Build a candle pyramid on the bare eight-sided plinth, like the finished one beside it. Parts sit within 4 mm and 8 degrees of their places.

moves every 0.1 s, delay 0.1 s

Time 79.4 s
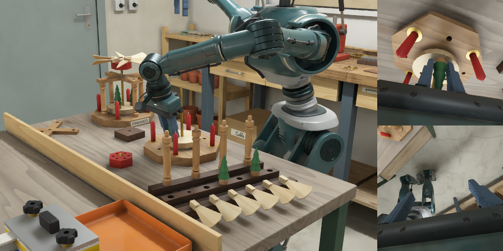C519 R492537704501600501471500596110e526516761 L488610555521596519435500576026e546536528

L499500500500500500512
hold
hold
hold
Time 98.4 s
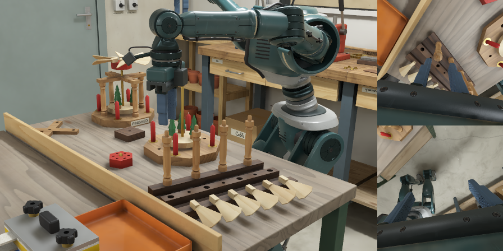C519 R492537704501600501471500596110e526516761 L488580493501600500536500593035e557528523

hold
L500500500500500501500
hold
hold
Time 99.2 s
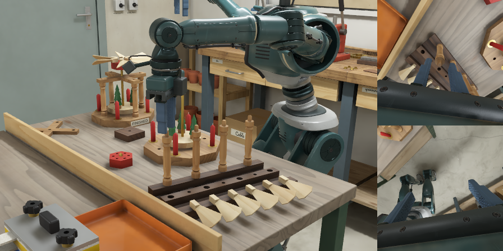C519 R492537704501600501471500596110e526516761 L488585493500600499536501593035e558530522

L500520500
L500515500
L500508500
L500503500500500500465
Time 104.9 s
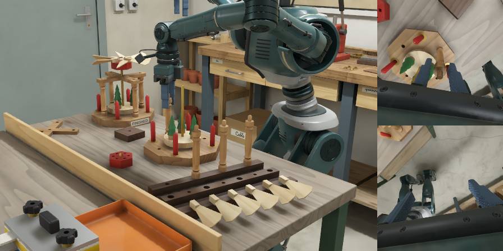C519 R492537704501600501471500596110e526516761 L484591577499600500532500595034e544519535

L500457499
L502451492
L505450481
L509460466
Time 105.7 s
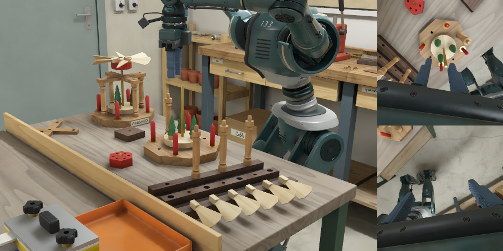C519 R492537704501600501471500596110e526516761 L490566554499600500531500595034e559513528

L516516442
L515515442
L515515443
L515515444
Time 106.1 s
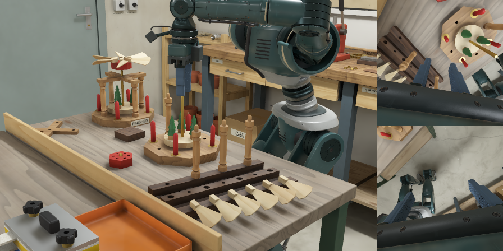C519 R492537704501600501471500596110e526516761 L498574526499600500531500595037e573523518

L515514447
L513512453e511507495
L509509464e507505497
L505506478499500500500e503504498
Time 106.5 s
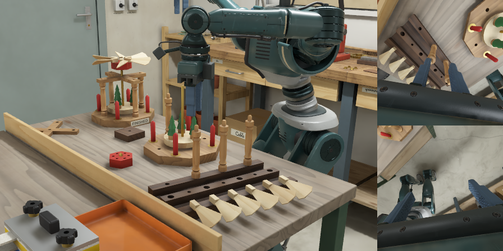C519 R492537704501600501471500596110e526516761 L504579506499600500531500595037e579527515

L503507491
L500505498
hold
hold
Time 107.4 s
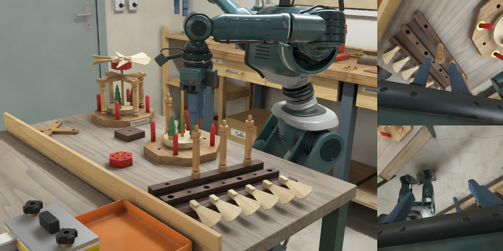C519 R492537704501600501471500596110e526516761 L505583503499600499531501595037e579529515

L500524500
L500524500e500513497
L501521500
L500515500
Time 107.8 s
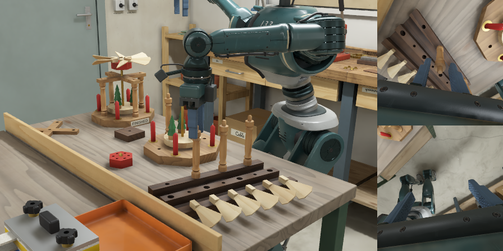C519 R492537704501600501471500596110e526516761 L505592503500600499532501595037e579532514

L500507500
L500502500500500500463
hold
hold
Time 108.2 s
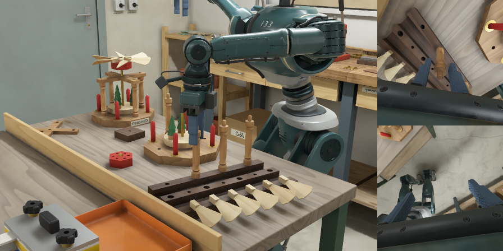C519 R492537704501600501471500596110e526516761 L505595503500600499531501595031e579534514

hold
hold
hold
L500498500
L500489500
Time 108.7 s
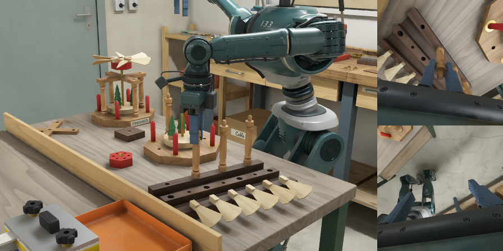C519 R492537704501600501471500596110e526516761 L505595503500600499531501595021e579534514

L500478501
L500467507
L502461517
L504466536500499500500
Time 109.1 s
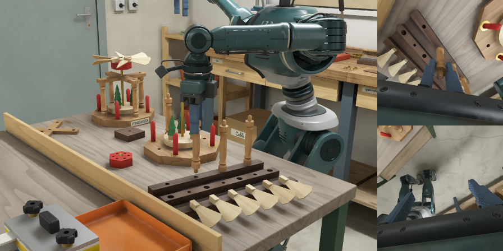C519 R492537704501600501471500596110e526516761 L505586504500600499531501595021e580532514

L506476552
L507483560500498499500e501488503
L507487563e498487504
L507489564501499500500e492486506
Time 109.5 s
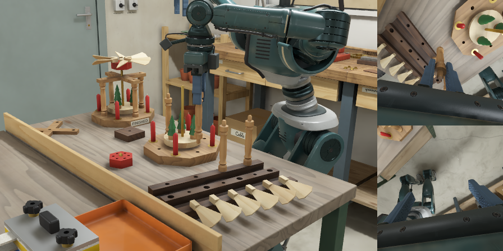C519 R492537704501600501471500596110e526516761 L506574524499600499530501595021e581527515

L508491564501499500500e489486507
L508493564501498500500e485484509
L507499563e480484511
L506515555501499500500e478489511
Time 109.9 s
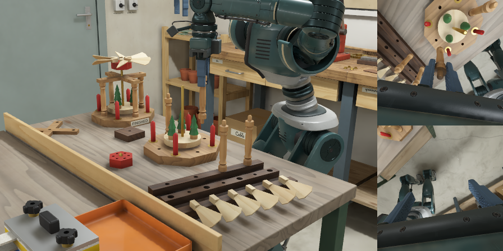C519 R492537704501600501471500596110e526516761 L509570552499600499528501596021e577521518

L504532544501499500500
L503539527
L501536513
L500525504
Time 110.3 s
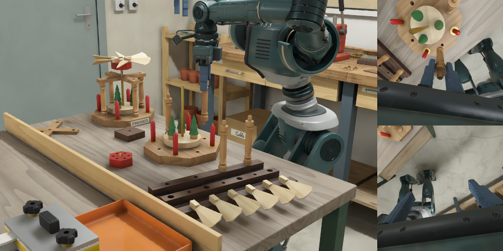C519 R492537704501600501471500596110e526516761 L511581571499600500527501596021e568519521

L500513501
L500505500
hold
hold
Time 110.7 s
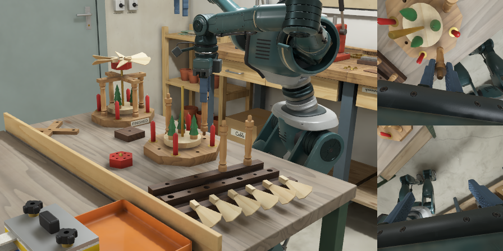C519 R492537704501600501471500596110e526516761 L511588572499600500527500596021e566522521

hold
L501503500
L501507500
L501509500
L500510500
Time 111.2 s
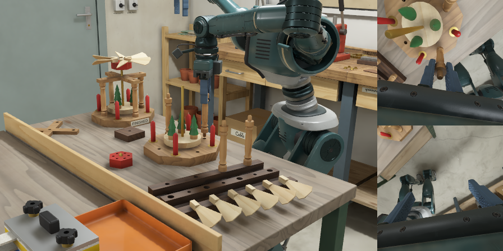C519 R492537704501600501471500596110e526516761 L511589572499600500527500596021e566522521

L500511500
L500511500
L500507500
hold
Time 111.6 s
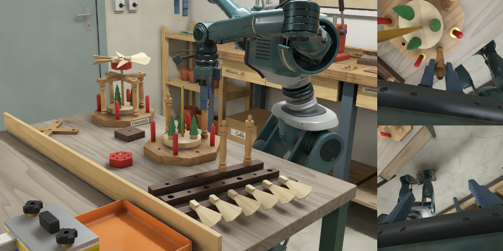C519 R492537704501600501471500596110e526516761 L511594572499600500527500596021e565524520

hold
L500501500500500499513
hold
L500501500500500500500
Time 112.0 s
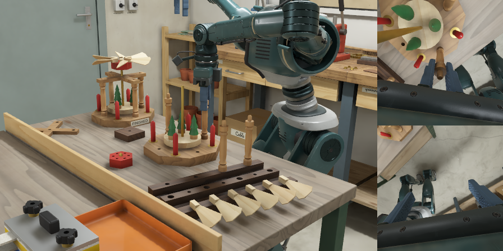C519 R492537704501600501471500596110e526516761 L511594572499600500527500596025e565524520

hold
L500494500
L500482500e505491501
L500469498e509487501
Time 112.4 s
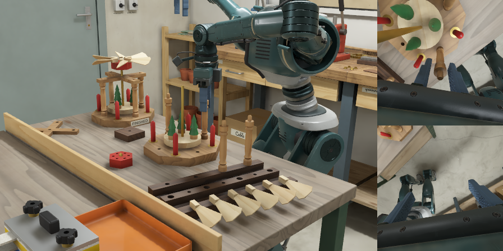C519 R492537704501600501471500596110e526516761 L511594572499600500527500596034e565524520

L501459494e512487501
L503462480e521494495
L507475461e531506488
L509490447e535517485
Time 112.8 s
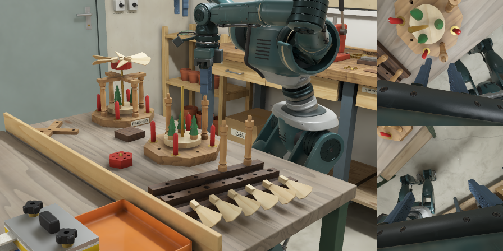C519 R492537704501600501471500596110e526516761 L512578568499600500527500596034e571520520

L509500441e534522486
L510505440500500500503e534523488
L510506440e531522491
L510506441e525520494
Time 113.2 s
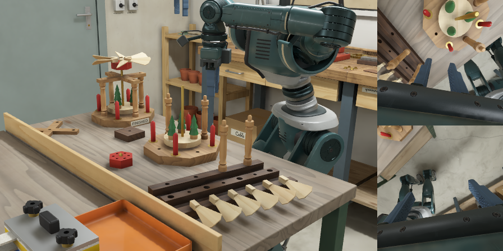C519 R492537704501600501471500596110e526516761 L516577544499600501527500596037e586528514

L509506443499500499500e518514497
L507505451
L505504462
L503504476
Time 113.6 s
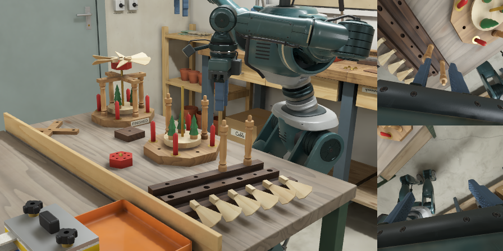C519 R492537704501600501471500596110e526516761 L521579520500600501526499596037e595535513

L502505490
L500505498
hold
hold
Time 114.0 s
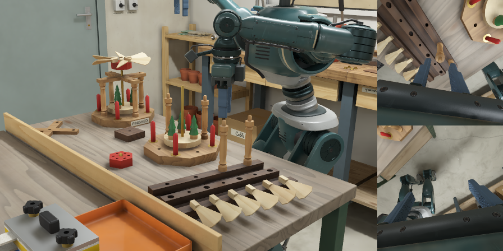C519 R492537704501600501471500596110e526516761 L522581514500600500526500596037e596537512

hold
L500510500
L500520500
L500525500
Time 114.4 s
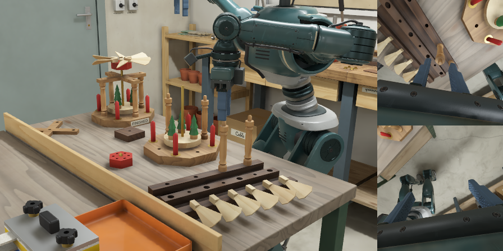C519 R492537704501600501471500596110e526516761 L522584514500600500526500596037e596537512

L500524500
L500520500
L500515500
L500508500
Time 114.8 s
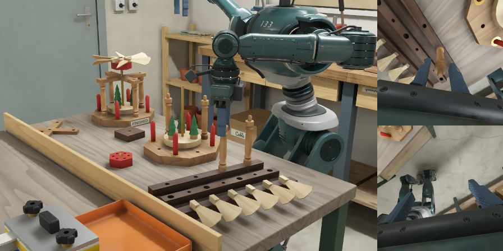C519 R492537704501600501471500596110e526516761 L522593514500600500527500596037e597539512

L500503500500500500463
hold
hold
hold
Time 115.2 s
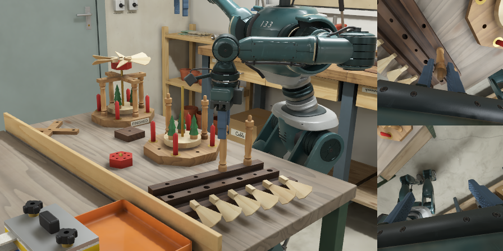C519 R492537704501600501471500596110e526516761 L522595514500600500527500596022e597540512

hold
hold
L500498500
L500489500
L499479501
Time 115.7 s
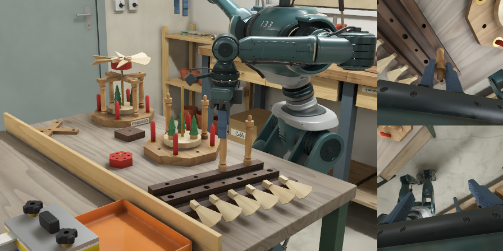C519 R492537704501600501471500596110e526516761 L522594514500600500527500596021e597540512

L493472507
L484468514500499500500
L472469523e470474505
L462472531500499500500e461469509
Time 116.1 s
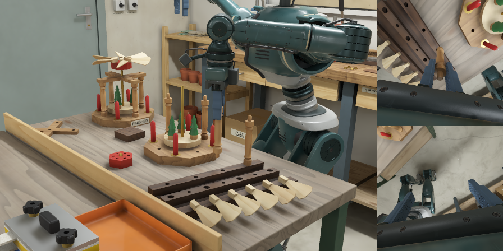C519 R492537704501600501471499596110e526516761 L515580519500600500526500597021e589533513

L457472536500498501500e456470513
L457473537e454473517
L457475536500499500500e454475521
L457478536500499500500
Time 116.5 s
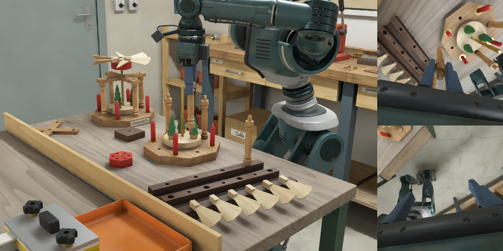C519 R492537704501600501471499596110e526516761 L498570533500600500524500597021e575523518

L457493536500498501500
L460511534
L472532523
L485545512
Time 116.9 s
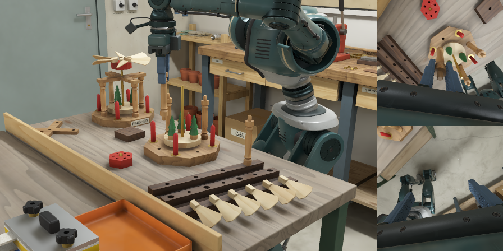C519 R492537704501600501471500596110e526516761 L481570548499600500522500598021e555518528

L495544503
L499533501e497509498
L501520500500499500500
L501510500
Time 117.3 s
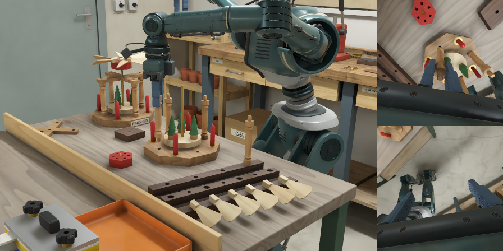C519 R492537704501600501471500596110e526516761 L478586549499600500522501598021e551523528

L501504499
hold
L500500500
L500500500
hold
L500503499
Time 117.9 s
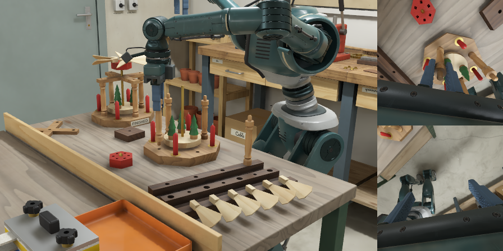C519 R492537704501600501471500596110e526516761 L478588549499600500521500598021e551524528

L500507499
L500510500
L500510500
L500511500
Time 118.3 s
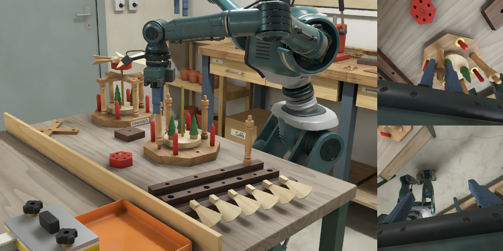C519 R492537704501600501471500596110e526516761 L478591549499600500521500598021e550525528

L500511500
L500507500
L500502500
hold
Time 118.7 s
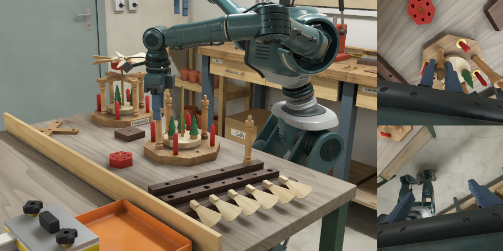C519 R492537704501600501471500596110e526516761 L478594549499600500521501598021e550527527

hold
L500501500500500500513
hold
hold
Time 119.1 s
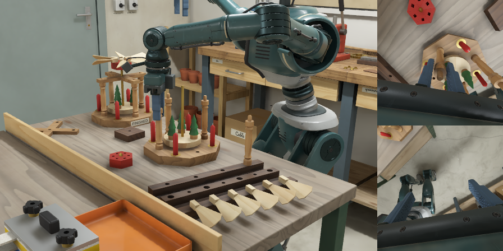C519 R492537704501600501471500596110e526516761 L478595549499600499521501598030e550527527

hold
L500493500
L500482500
L505471498
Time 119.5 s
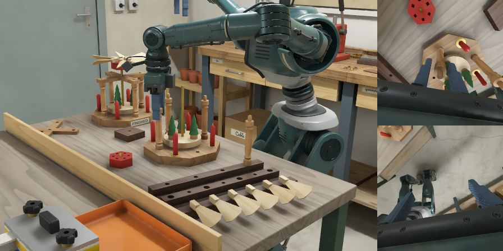C519 R492537704501600501471500596110e526516761 L479593549499600500521501598034e550527527

L515466493
L530472487
L545486481
L555496476500500499503e554505476
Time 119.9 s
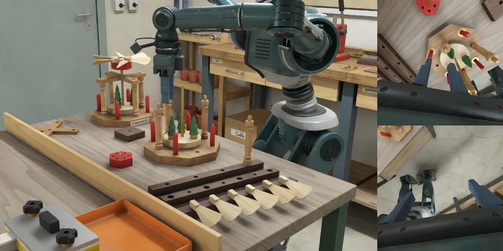C519 R492537704501600501471500596110e526516761 L487581545499600500521501598034e558523524

L559500474e558510478
L559500475
L558499476
L557500476
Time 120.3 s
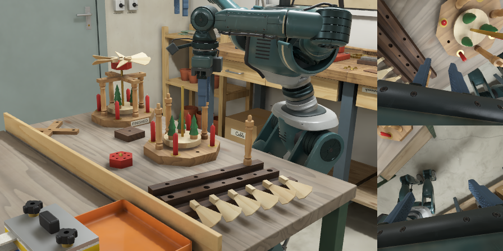C519 R492537704501600501471500596110e526516761 L516580534499600500521500598037e588530513

L555500476
L548500479
L538499484
L524501490
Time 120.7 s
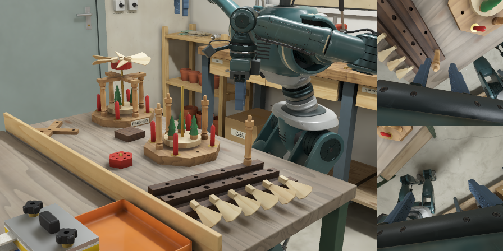C519 R492537704501600501471500596110e526516761 L534580526499600500521500598037e605542513

L510505495
L502505498
hold
hold
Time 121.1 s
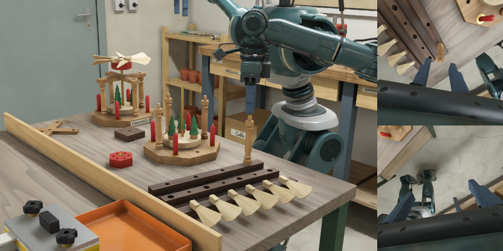C519 R492537704501600501471500596110e526516761 L539581524500600500521500598037e610547513

hold
L500510500
L500520500
L500525500
L500525500
